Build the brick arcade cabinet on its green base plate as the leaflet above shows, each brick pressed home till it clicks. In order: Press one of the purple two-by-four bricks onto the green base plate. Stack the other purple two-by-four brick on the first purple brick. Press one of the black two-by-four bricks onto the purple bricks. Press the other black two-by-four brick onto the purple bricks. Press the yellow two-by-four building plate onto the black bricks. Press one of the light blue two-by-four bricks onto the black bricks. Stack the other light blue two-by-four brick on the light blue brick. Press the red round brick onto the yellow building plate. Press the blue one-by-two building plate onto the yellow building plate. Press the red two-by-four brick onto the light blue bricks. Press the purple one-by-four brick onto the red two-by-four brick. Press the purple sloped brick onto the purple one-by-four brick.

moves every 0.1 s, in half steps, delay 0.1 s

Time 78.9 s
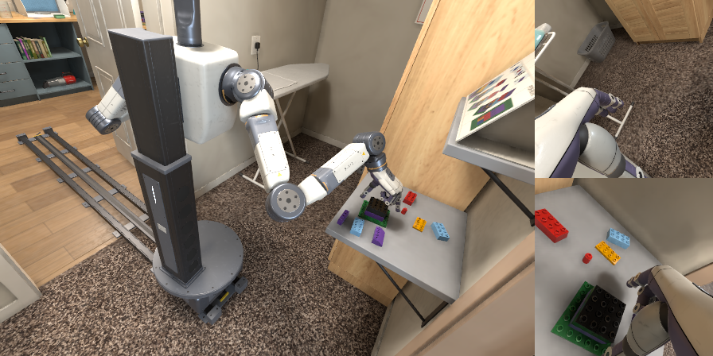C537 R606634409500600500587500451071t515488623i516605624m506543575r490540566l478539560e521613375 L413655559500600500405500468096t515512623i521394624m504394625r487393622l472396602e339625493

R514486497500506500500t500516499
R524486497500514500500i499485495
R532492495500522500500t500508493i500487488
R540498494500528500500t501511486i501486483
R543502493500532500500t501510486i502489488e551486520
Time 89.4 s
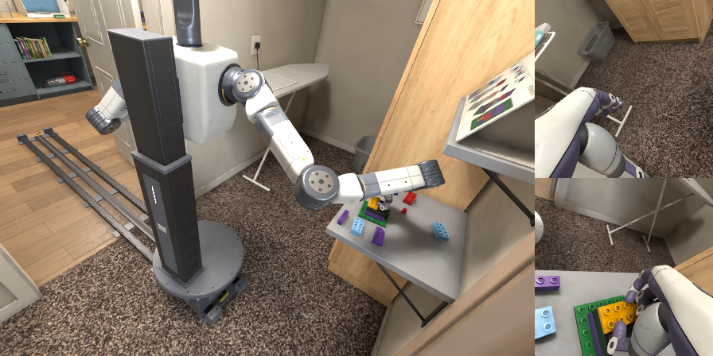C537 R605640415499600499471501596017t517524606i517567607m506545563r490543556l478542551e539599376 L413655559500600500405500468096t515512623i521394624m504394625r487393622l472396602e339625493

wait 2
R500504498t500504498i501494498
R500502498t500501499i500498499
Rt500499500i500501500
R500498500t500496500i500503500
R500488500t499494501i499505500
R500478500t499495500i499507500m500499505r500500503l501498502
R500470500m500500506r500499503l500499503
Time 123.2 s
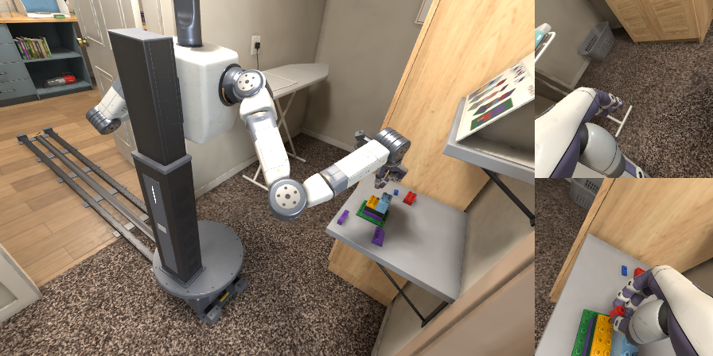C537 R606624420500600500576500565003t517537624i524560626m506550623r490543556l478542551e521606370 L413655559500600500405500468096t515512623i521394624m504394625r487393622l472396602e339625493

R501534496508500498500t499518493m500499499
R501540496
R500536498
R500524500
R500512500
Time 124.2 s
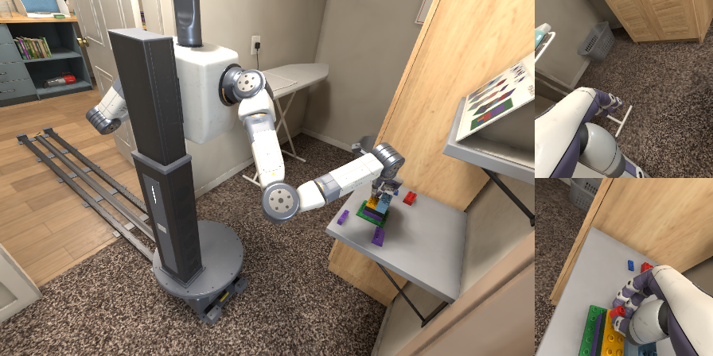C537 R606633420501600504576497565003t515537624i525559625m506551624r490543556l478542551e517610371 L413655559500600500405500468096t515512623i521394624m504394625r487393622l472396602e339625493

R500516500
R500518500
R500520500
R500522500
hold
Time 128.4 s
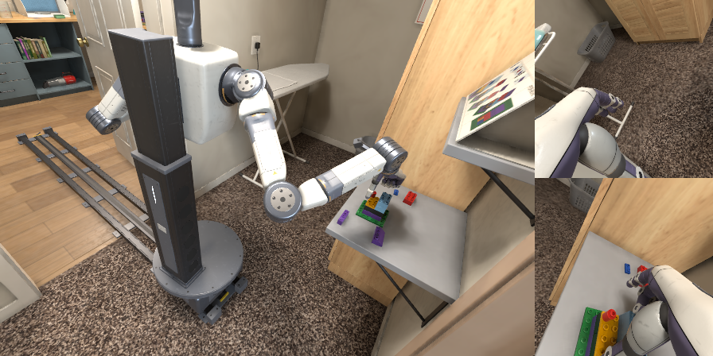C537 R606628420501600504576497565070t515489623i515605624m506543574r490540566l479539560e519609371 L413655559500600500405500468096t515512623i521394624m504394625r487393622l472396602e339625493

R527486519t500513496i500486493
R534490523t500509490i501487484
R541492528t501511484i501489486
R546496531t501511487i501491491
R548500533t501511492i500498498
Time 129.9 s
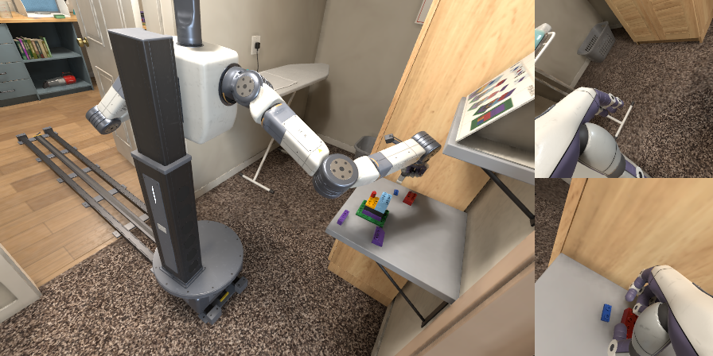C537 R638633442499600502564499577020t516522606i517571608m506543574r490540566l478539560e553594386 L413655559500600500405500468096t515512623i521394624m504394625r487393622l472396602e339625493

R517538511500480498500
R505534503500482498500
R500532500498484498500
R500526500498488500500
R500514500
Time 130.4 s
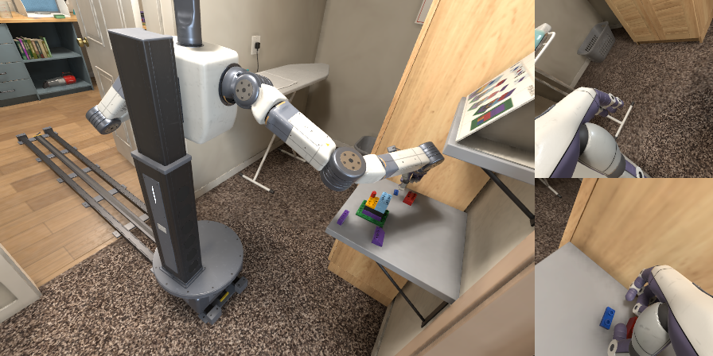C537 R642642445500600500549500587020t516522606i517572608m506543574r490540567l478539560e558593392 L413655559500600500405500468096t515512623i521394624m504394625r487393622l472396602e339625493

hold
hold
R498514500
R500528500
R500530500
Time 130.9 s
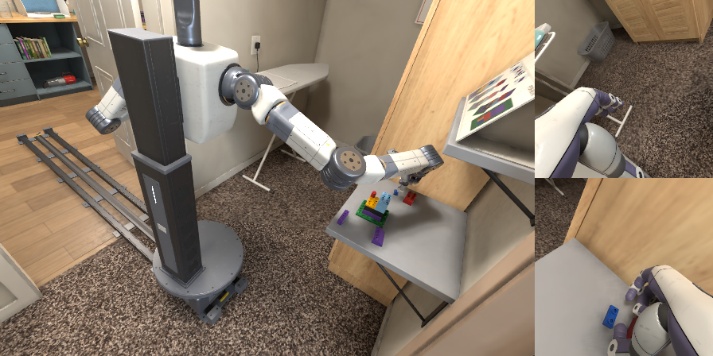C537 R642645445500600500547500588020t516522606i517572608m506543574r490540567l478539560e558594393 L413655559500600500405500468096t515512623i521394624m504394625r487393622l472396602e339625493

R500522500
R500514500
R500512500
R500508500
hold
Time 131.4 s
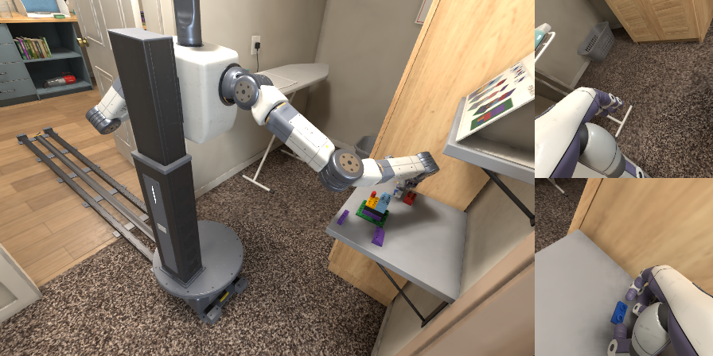C537 R642651445500600500547500588020t516522606i517572608m506543574r490540567l478539560e558596394 L413655559500600500405500468096t515512623i521394624m504394625r487393622l472396602e339625493

hold
R500500500
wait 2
Rt501505500i500495500
hold
Ri501495500
Ri501495500
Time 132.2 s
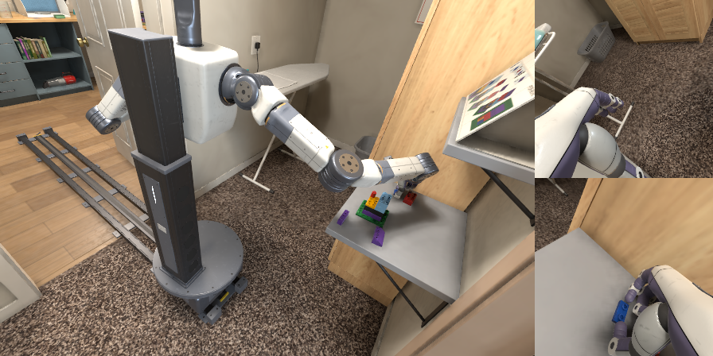C537 R642651445500600500547500588015t517526606i517568608m506543574r490540567l478539560e558597394 L413655559500600500405500468096t515512623i521394624m504394625r487393622l472396602e339625493

Rt500501500i500495500
Rt500502500i500495500
Rt500500499i500498499m500500499r500500499l501500499
Rt500503499i501496498m500500497r500500497l501500498
Rl501500497
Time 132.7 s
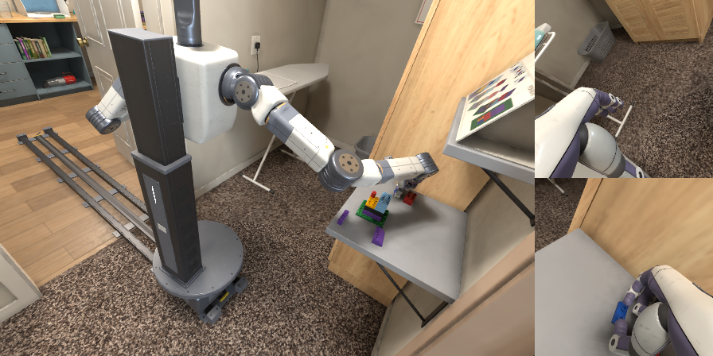C537 R642651445500600500547500588011t517527607i518563608m506543574r490540566l478539560e558597394 L413655559500600500405500468096t515512623i521394624m504394625r487393622l472396602e339625493

Rt501505498i501495498m500500497r500500497
Rm500500497r500500497l501500497
Rm500500497r500500497
Rt500504498m500500497r500500497l501501498
Rm500500497r500500497l500500498
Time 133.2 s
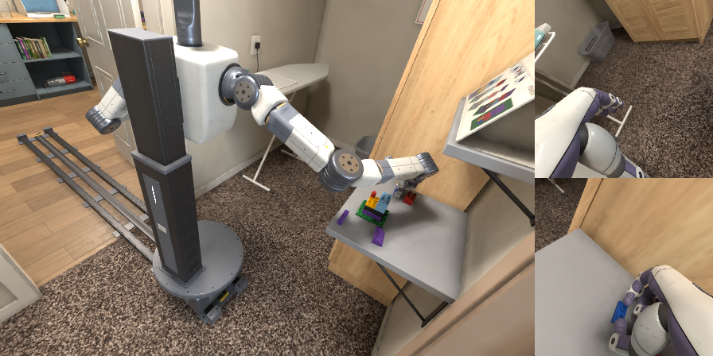C537 R642651445500600500547500588010t518528607i518564608m506544569r490540562l479539556e558596394 L413655559500600500405500468096t515512623i521394624m504394625r487393622l472396602e339625493

hold
R500500500m500500497r500501497l500500498
R500494500e501490494
R497486503
R488480509m500501498r500501499l500501499
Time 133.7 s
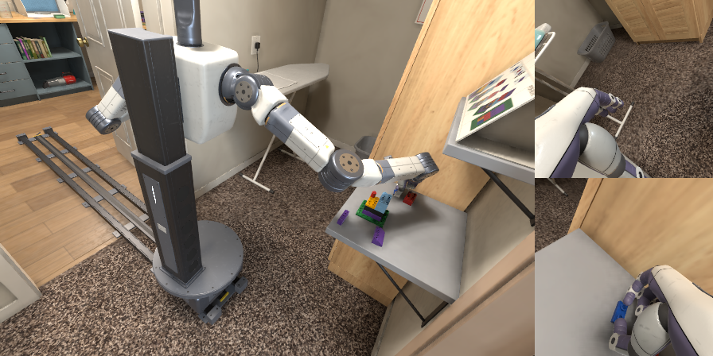C537 R642651445500600500547500588010t518528607i518564608m506544565r490540558l479540553e558596394 L413655559500600500405500468096t515512623i521394624m504394625r487393622l472396602e339625493

R475480516
R460484523
R454494526m500501499r499501499l500501499
R458506523
R471516516
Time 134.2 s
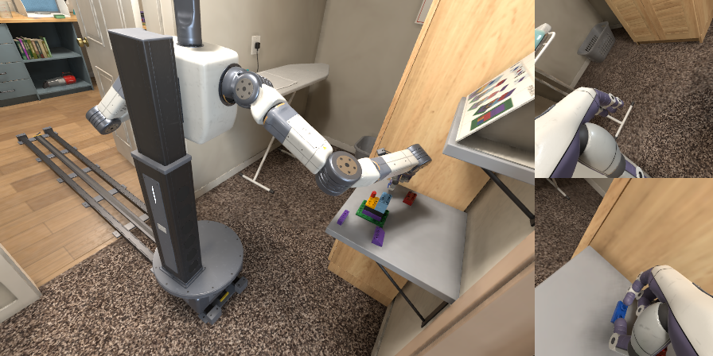C537 R635647450500600500547500588011t518528607i518564608m506545563r490541557l478541552e554596389 L413655559500600500405500468096t515512623i521394624m504394625r487393622l472396602e339625493

R485520507
R497520503
R502514500
R502506500
R500502500
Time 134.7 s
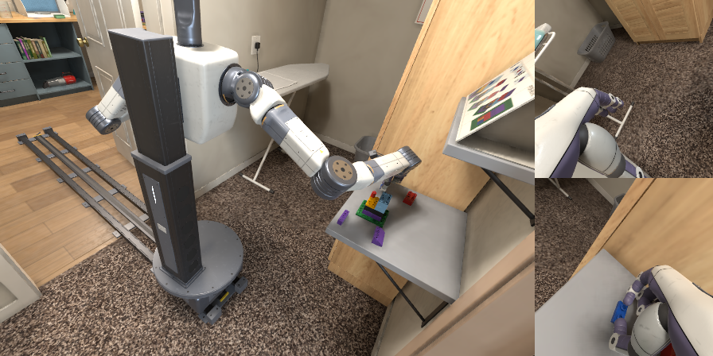C537 R631651452500600500547500588011t518528607i518564608m506545562r490542556l478541551e552598388 L413655559500600500405500468096t515512623i521394624m504394625r487393622l472396602e339625493

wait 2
Rt500502499i501497499r500501500
Rt500501500i500499500r500500499
Rt500498500i500502500r500499500
Rt499495502i499505500r500499500
Rt499492501i499509500m500499503r500499502l500499501
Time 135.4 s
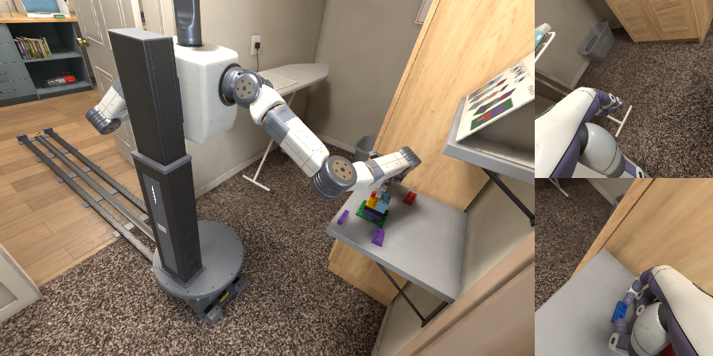C537 R631651452500600500547500588012t518528607i518564608m506545562r490542556l478541551e552598388 L413655559500600500405500468096t515512623i521394624m504394625r487393622l472396602e339625493

Rt499495500i499506500m500499506r500499503l501498505
Rt500498498r500499507l500499504
Rm500500506l500499503
Rm500500505l500500502
R500498500m500499505r500500502
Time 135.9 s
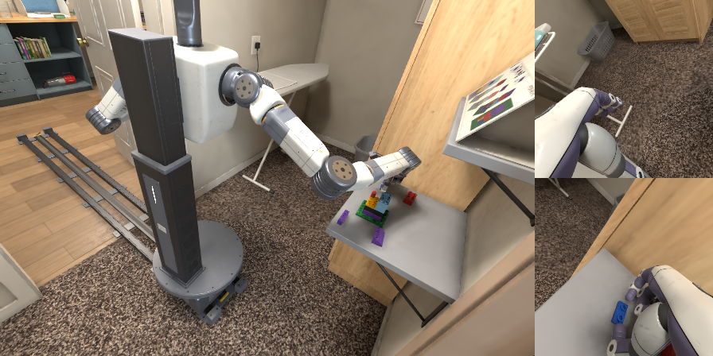C537 R631651452500600500547500588021t517522607i517571608m506544569r490540562l478540555e552598388 L413655559500600500405500468096t515512623i521394624m504394625r487393622l472396602e339625493

R500492500r500500502l501500502
R500484500i500500499r500500502
R500472500m500500501r500500502l500500502
R500464500l500500502
R498468500
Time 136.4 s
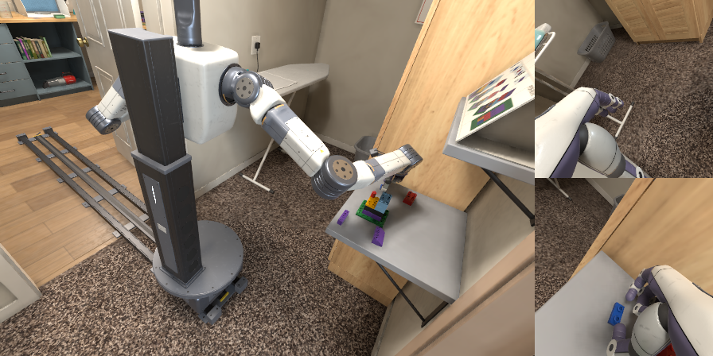C537 R631648452500600500547500588021t517522606i517571607m506543574r490540565l479539558e552597387 L413655559500600500405500468096t515512623i521394624m504394625r487393622l472396602e339625493

R500484500
hold
hold
hold
R498492498499476494500t500505500i500495500
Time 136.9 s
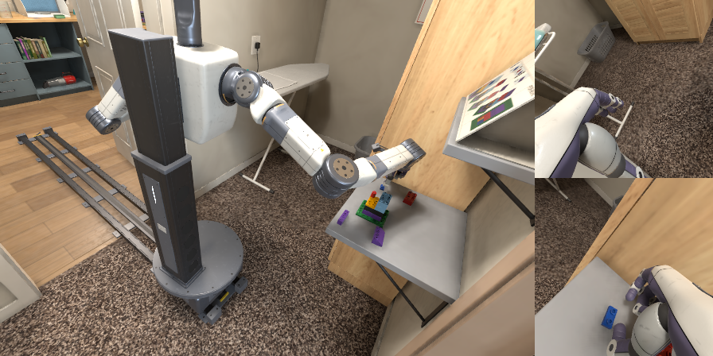C537 R631644452500600500547500588021t517522606i517571607m506543574r490540566l478539559e553596387 L413655559500600500405500468096t515512623i521394624m504394625r487393622l472396602e339625493

R496484499498450490500
R498488498497436488500
R497498497497432486500t500502500i500495500e527480519
R497510495499434486500t500502500
R499516496499442488500t500502500i500497500
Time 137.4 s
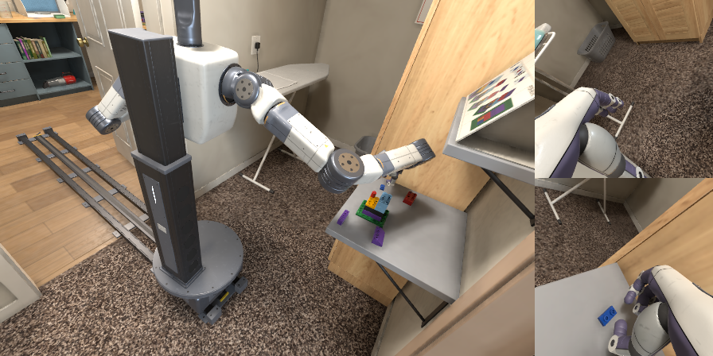C537 R630642451510600500501500600012t517527606i517565608m506543574r490540566l478539559e556594390 L413655559500600500405500468096t515512623i521394624m504394625r487393622l472396602e339625493

R500514498501464494500t500503500
Rt500500499i500499500
Rt501502499i501496499m500500498r500501498l501500499
Rt501500500i500499500m500501500r500501500l501500500
R500502500t500503500i500497499m500500499r500500499l500500499
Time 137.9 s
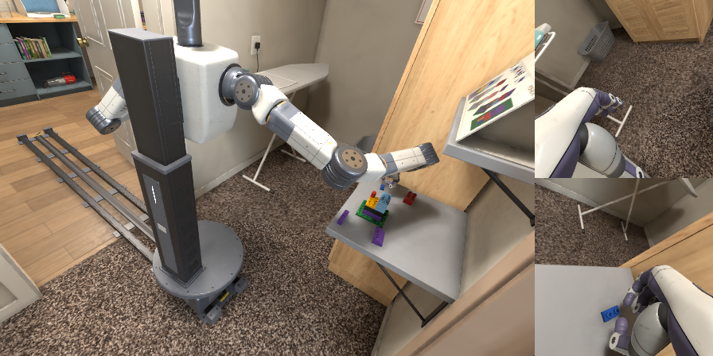C537 R630644451514599503479500598008t518530606i518562607m506543573r490540565l479539559e559593393 L413655559500600500405500468096t515512623i521394624m504394625r487393622l472396602e339625493

R500514500t500501501i500502501m500500501r500500501l500500501
R500526500
R500528500r500500501
R500522500
R500516500
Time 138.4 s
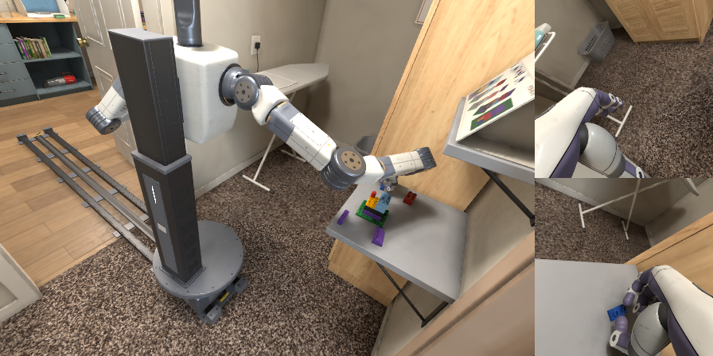C537 R630649451514599503479500598007t518531607i518563608m506543574r490540566l479539560e559595394 L413655559500600500405500468096t515512623i521394624m504394625r487393622l472396602e339625493

R500512500
R500508500
R500504500
hold
hold
hold
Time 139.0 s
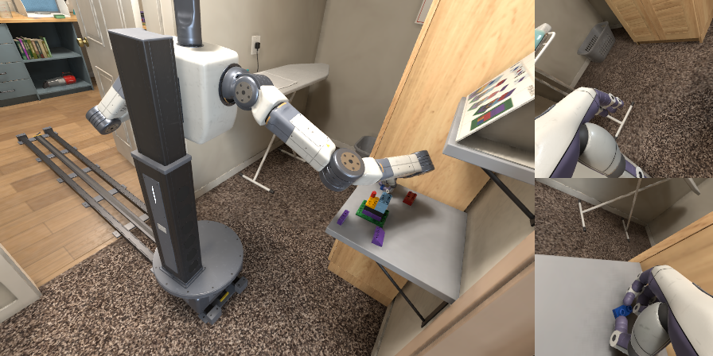C537 R630651451514599503479500598007t518531607i518563608m506543574r490540566l479539560e559596395 L413655559500600500405500468096t515512623i521394624m504394625r487393622l472396602e339625493

Rt500505500i500495500
hold
Ri500495500
Rt500501500i501495500
Rt500496500i501495500
Ri501495500
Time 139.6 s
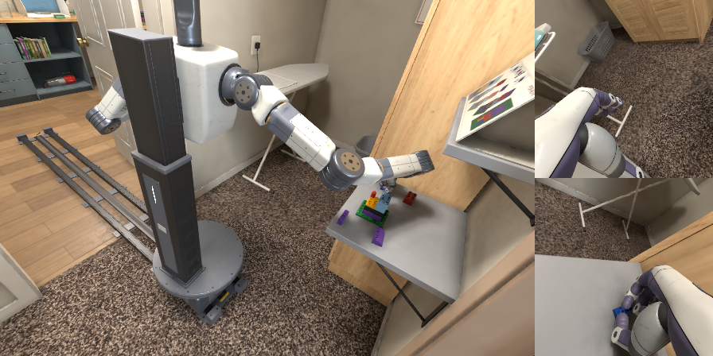C537 R630651451514599503479500598000t518535607i519557608m506543574r490540566l479539560e559596395 L413655559500600500405500468096t515512623i521394624m504394625r487393622l472396602e339625493

Rt500499499i500499499
Rt500504498i500498498m500500499r500500499l500500499
Rt500507497i500497497m500500497r500500497l500500497
Rt500505498l501500497
Ri501496498m500500497r500500497
Rm500500497r500500497l501501498
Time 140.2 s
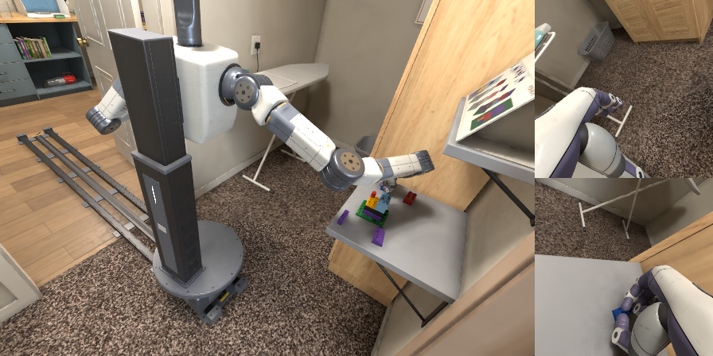C537 R630651451514599503479500598000t518535606i519554607m506544572r490540564l479539557e559596395 L413655559500600500405500468096t515512623i521394624m504394625r487393622l472396602e339625493

Rm500500497l500500498
Rm500500497r500500497l500500498
Rm500500497r500500497l500500498
hold
Rm500500497r500501497l500501498
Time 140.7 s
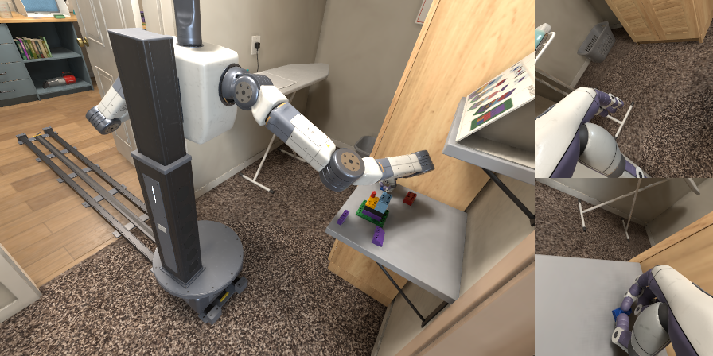C537 R630651451514599503479500598000t518535606i519554607m506544567r490540560l479540554e559596395 L413655559500600500405500468096t515512623i521394624m504394625r487393622l472396602e339625493

R500498500
R500492500
R498480498m500501498r500501499l500501499
R494468493
R486456481500502500500
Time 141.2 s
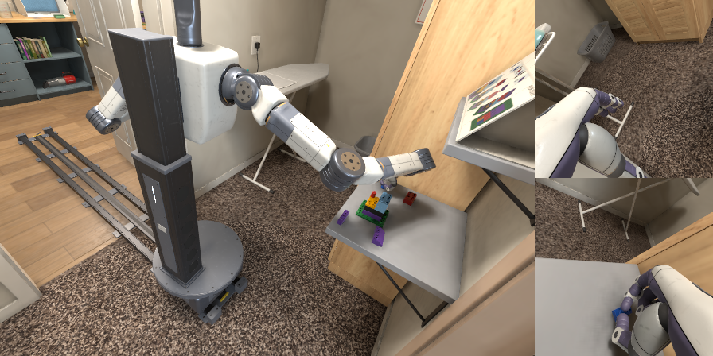C537 R630648451514599503479500598000t518535606i519554608m506544563r490541557l478541552e559595394 L413655559500600500405500468096t515512623i521394624m504394625r487393622l472396602e339625493

R472446465500504500500r499501499
R456442446500506500500
R446440428500506500500
R437446417500508502500
R434454414500508502500e428522450
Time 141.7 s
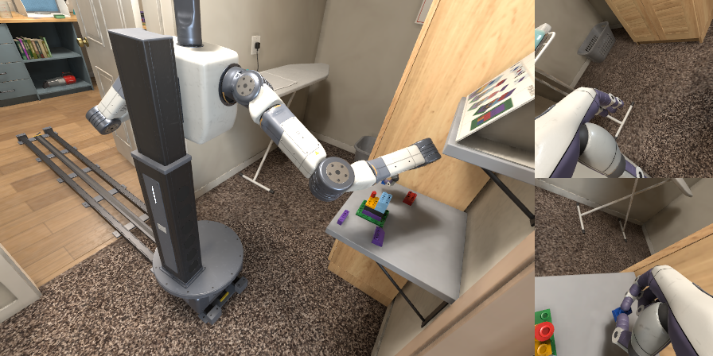C537 R620633437514599503483500599000t518535606i519554608m506545563r490542556l478542551e549596383 L413655559500600500405500468096t515512623i521394624m504394625r487393622l472396602e339625493

R432464412500508502500e424520453
R432472412500508502500e424520459
R438488421498508502500e430518468
R454506440498506502500
R472514463
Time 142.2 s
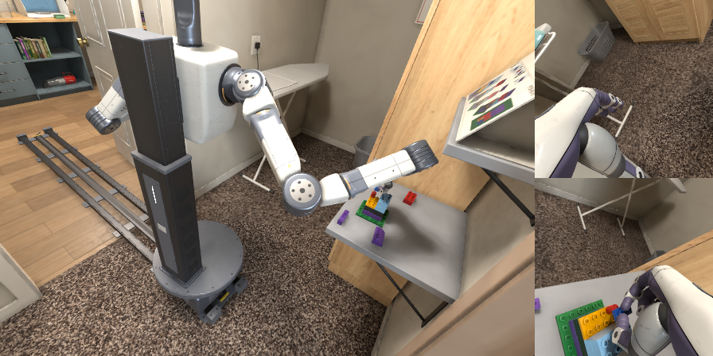C537 R603626415514599501491500600000t518535606i519554608m506545563r490542556l478542551e529602371 L413654559500600500405500468096t515512623i521394624m504394625r487393622l472396602e339625493

hold
R498502498500500500500
R500502500
hold
R500510500
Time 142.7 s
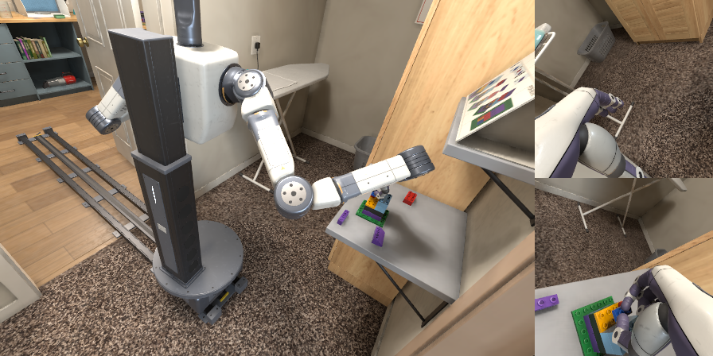C537 R600628412514599501492500600000t518535606i519554608m506545563r490542556l478542551e524604370 L413655559500600500405500468096t515512623i521394624m504394625r487393622l472396602e339625493

R497528503502500498500
R497538503
R498538502
R500528502
R500516500
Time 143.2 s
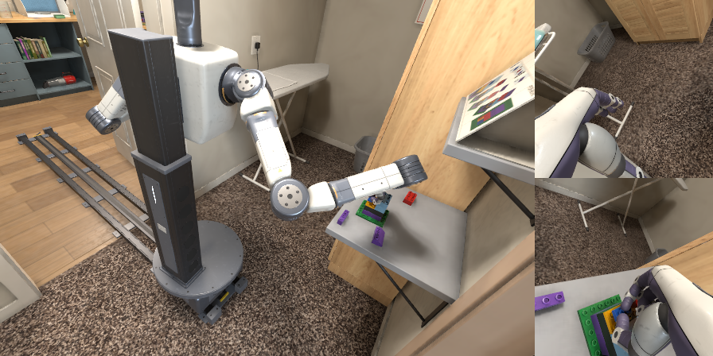C537 R600635412515599502492499600000t518535606i519554608m506545563r490542556l478542551e522606371 L413655559500600500405500468096t515512623i521394624m504394625r487393622l472396602e339625493

R500508500
R500506500
R500506500
R500506500
R500508500
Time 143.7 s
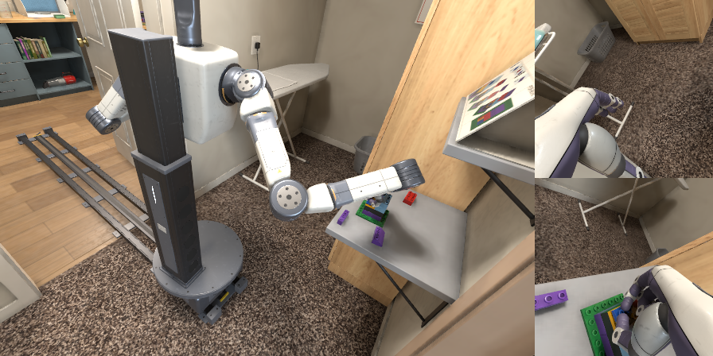C537 R600637412515599502492499600000t517535606i519554608m506545563r490542556l478542551e522607371 L413655559500600500405500468096t515512623i521394624m504394625r487393622l472396602e339625493

R500512500
R500514500
R500518500
R500518500
R500518500
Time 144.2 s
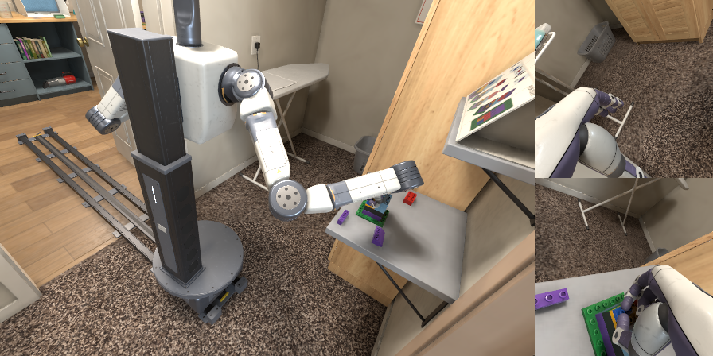C537 R600639412516599502492499600000t517535605i519555607m506545563r490542556l478542551e521608371 L413655559500600500405500468096t515512623i521394624m504394625r487393622l472396602e339625493

hold
hold
R500514500
R500510500
R500506500
R500504500
R500502500
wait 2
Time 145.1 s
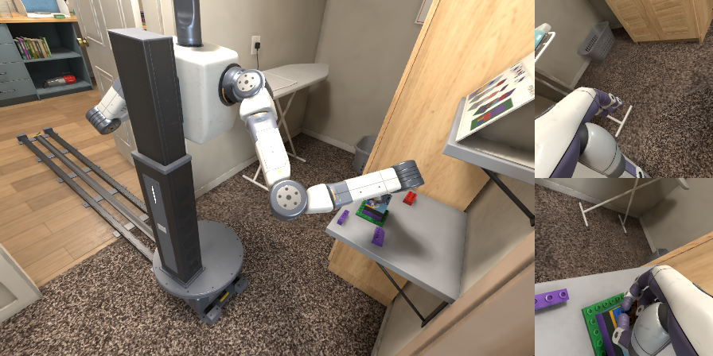C537 R600638412515599502492499600000t517535606i519554607m506545563r490542556l478542551e521608371 L413655559500600500405500468096t515512623i521394624m504394625r487393622l472396602e339625493

R500502500t500502499i500498499
R500500500t500500499i500499500
Rt500498500i500502500
R500496500t500496500i500504500
R500486500
R500476500t500499500i499505500m500499504r500500503l500499501
R500470500m500498507r500499504l501497503
R500468500m500498508r501497504l501498505
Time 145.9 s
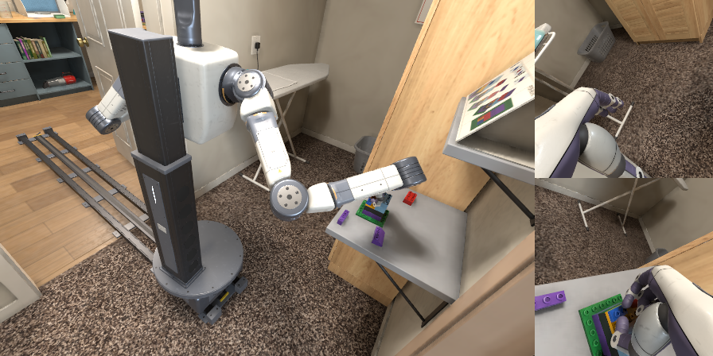C537 R600635412515599502492499600005t517531606i519560607m506544565r490542558l478541552e522607371 L413655559500600500405500468096t515512623i521394624m504394625r487393622l472396602e339625493

R500480500t501501501m500500506r500499505
Rm500501505l500500502
Rm500500502r500501503l500500502
Rm500500502r500500502
Ri500500501r500500502
Rt500497504i499504505m499501505
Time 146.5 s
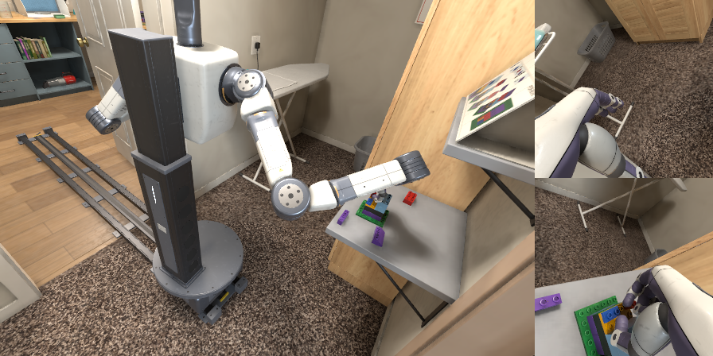C537 R600631412515599502492499600005t518532607i518561607m507543574r490541564l478539558e523606371 L413655559500600500405500468096t515512623i521394624m504394625r487393622l472396602e339625493

Rt500485514i499517516m499506523
Rt500471518i501533517m498528544l500500501
Rt499464512i503536510m498552544r500500501
Rt499472503i506526500m500550526l501500502
Rt498484499i505512498m503534507
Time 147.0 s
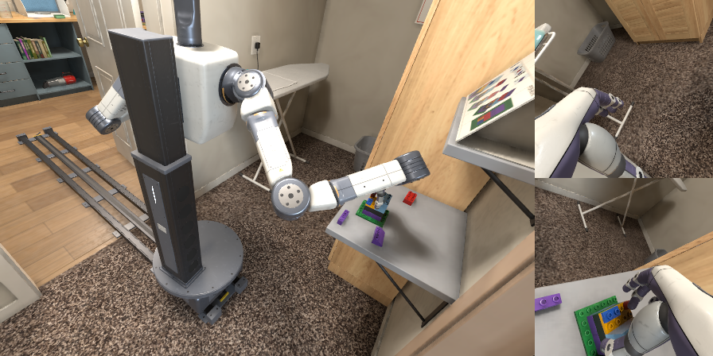C537 R600631412515599502492499600076t517499625i519599626m503580623r490541566l478539559e523606371 L413655559500600500405500468096t515512623i521394624m504394625r487393622l472396602e339625493

Rt498492498m502518500
Ri502503499
hold
R498496502t500504501i501495501m500495500
R498478511m500495500
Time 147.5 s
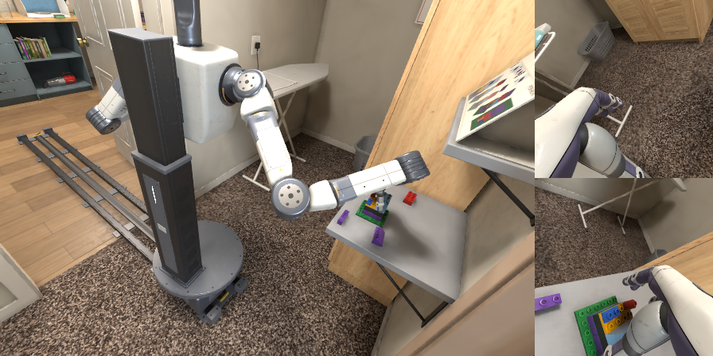C537 R600631412515599502492499600096t515488623i524604625m506606625r490541566l479539560e523606371 L413655559500600500405500468096t515512623i521394624m504394625r487393622l472396602e339625493

R501458522500502500500t500507501i500497500m500495500
R523454548500512502500t500505501m500496500e533478503
R548464570499526504500
R575486572500542508500i500504498
R593504562501556512500t500503500i500507498
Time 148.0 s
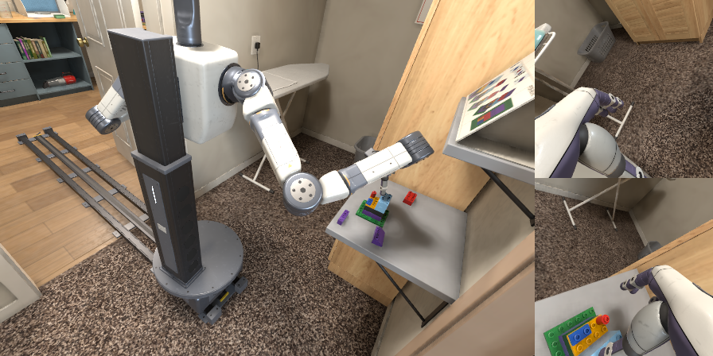C537 R606622424513599500505500600086t515495625i523595627m506598625r490541566l479539560e530602372 L413655559500600500405500468096t515512623i521394624m504394625r487393622l472396602e339625493

R605516549503560512500t500507501i500505499m500497500r500500498l500500498
R609522540504556509500t500500499i500503498m500499500r500499500l500500499
R609528530504552507500l500500501
R609534522503546505500i500499499r500500501l500500501e561462538
R604546510503534503500i500499500e560460542
